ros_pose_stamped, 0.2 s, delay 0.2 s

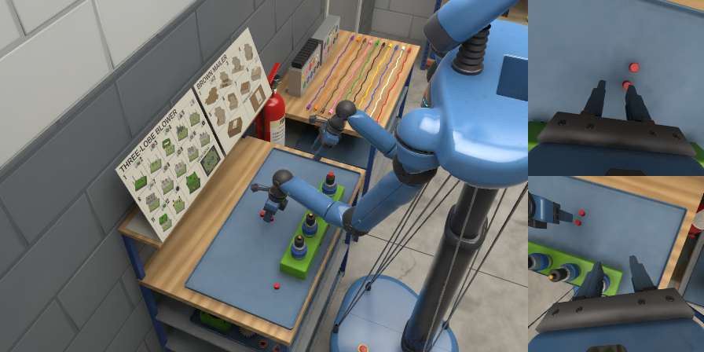R 464 -163 228, 38 19 -91, 46 -89 0, 47. L 559 75 65, 24 1 -97, 1 -100 0, 37. Base. Camera 41 1214 1557, 30 -63 -71, -91 -41 -2
right_pose: {position: {x: 0.4637, y: -0.1625, z: 0.2276}, orientation: {x: -0.949, y: -0.229, z: -0.212, w: 0.050}}
right_gripper: {position: 0.0471}
left_pose: {position: {x: 0.5592, y: 0.0750, z: 0.0651}, orientation: {x: -0.993, y: -0.005, z: -0.120, w: 0.002}}
left_gripper: {position: 0.0371}
base: {forward: 0.0000, left: 0.0000, turn_left: 0.000}

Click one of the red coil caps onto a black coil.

right_pose: {position: {x: 0.4636, y: -0.1624, z: 0.2276}, orientation: {x: -0.949, y: -0.230, z: -0.212, w: 0.051}}
left_pose: {position: {x: 0.5626, y: 0.0491, z: 0.0601}, orientation: {x: -0.993, y: 0.019, z: -0.120, w: -0.001}}
base: {forward: -0.0002, left: 0.0001, turn_left: 0.000}
